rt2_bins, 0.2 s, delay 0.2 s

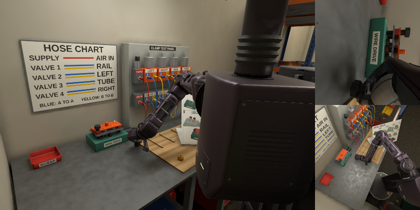R 336 -488 36, -13 -68 -73, 98 -18 -1, 7, tips 13 25 104, 13 51 106, 5 37 59, -8 34 53, -18 33 48. Base. Camera 203 325 497, 4 -95 -30, -100 -5 4

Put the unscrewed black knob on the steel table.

0 145 146 133 159 128 136 255 128 128 128 128 128 128 128 128 127 128 128 127 128 129 127 128 128 128
